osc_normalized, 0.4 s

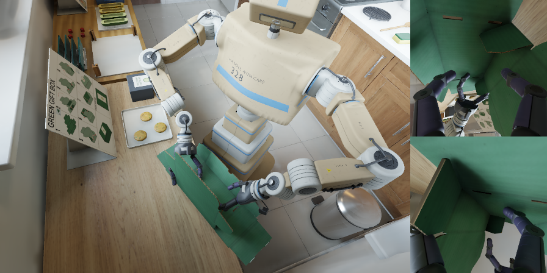R 510 39 780, 56 60 -57, -82 50 -28, 84, tips 0 -51 146, 0 50 147. L 486 196 839, 23 -51 -83, 97 8 22, 77, tips 0 47 146, 0 -47 147. Base. Camera 778 284 1608, -47 -33 -82, -65 76 7

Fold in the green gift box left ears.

[0.000, 0.000, 0.000, 0.000, 0.000, 0.000, -0.46, 0.000, -0.009, -0.006, 0.000, 0.002, -0.006, -0.104, 0.268, 0.083, 0.252, 0.158, -0.176, -0.24, 0.000, 0.010, 0.000, 0.000, 0.000, 0.000, 0.000, 0.000, 0.000]
